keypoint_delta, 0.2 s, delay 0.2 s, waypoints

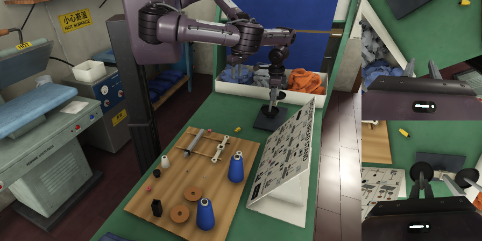R 386 575 965, 1 100 0, 32 -1 95, 11. L 262 555 1205, 0 100 0, -85 0 -53, 36. Base. Camera 756, -5 57 82, 100 9 0

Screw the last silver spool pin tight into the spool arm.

R502500501503499507494500487 L500500501 B500500500
